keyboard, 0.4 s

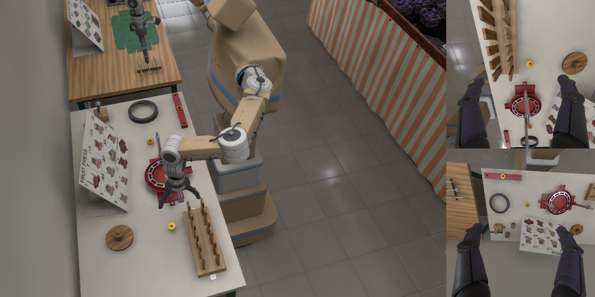R -327 1001 1376, 0 100 0, 29 0 -96, 126, tips 0 -74 146, 0 74 147. L -152 1270 789, 0 100 0, -96 0 -29, 126, tips 0 75 146, 0 -74 147. Base. Camera 1537, 1 77 64, 100 -1 0

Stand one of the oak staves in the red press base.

R> d1 L> d1 B 12 -12 0.2
